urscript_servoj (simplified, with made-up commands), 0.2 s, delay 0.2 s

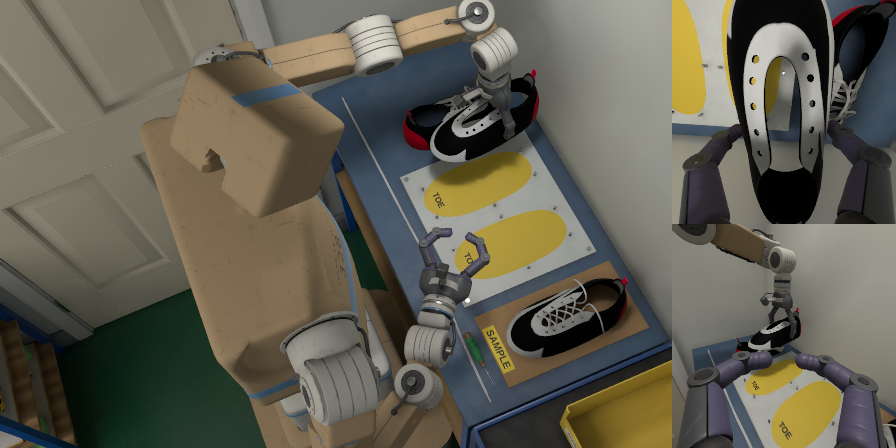R joints -16 21 -26 124 -21 -11 103, 332 -27 252, 63 78 -8, 78 -63 1, 23, tips 0 -20 130, 0 20 131. L joints 69 4 -22 20 -74 -68 -4, 527 225 151, 5 1 -100, -13 99 1, 94, tips 0 56 146, 0 -55 146. Torso joints 618. Base. Camera 51 -580 1660, 5 43 -90, 92 -37 -12
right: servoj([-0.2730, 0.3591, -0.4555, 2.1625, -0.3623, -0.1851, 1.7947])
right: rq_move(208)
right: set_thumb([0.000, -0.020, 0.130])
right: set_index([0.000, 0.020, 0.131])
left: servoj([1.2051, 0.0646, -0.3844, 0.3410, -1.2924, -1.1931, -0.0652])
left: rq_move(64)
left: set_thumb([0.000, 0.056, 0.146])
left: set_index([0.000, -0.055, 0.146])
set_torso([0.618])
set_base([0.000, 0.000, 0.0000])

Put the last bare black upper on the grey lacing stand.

right: rq_move(207)
left: servoj([1.0224, -0.0668, -0.3993, 0.4963, -1.1732, -1.2868, 0.5583])
left: rq_move(94)
left: set_thumb([0.000, 0.041, 0.146])
left: set_index([0.000, -0.033, 0.146])
set_base([0.000, 0.000, -0.0001])
